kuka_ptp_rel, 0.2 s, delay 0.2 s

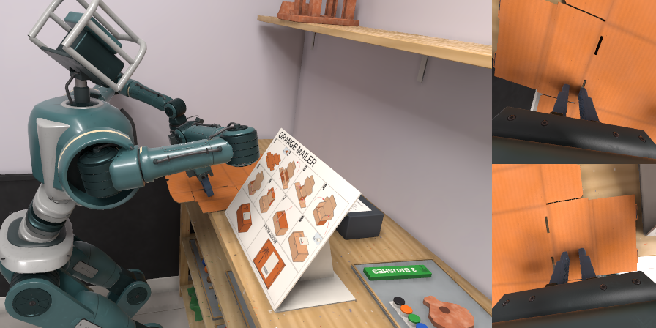R joints 101 13 -101 116 77 -83 106, 385 10 838, 35 -1 -94, -3 -100 0, 20. L joints 119 70 -122 128 84 -73 56, 394 281 835, 22 -1 -98, -2 -100 0, 20. Torso joints 262. Base. Camera -28 -1097 1408, 41 84 -37, 91 -41 8

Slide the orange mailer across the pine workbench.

R: PTP_REL {A1 -0.23, A2 0.15, A3 -0.14, A4 -1.27, A5 0.00, A6 0.18, A7 -0.90}
R: GRIP(20.0)
L: PTP_REL {A1 -0.85, A2 -1.62, A3 0.30, A4 -2.29, A5 0.58, A6 0.74, A7 -1.24}
SET_base({forward -0.5, left 0.0, turn_left 0.04})
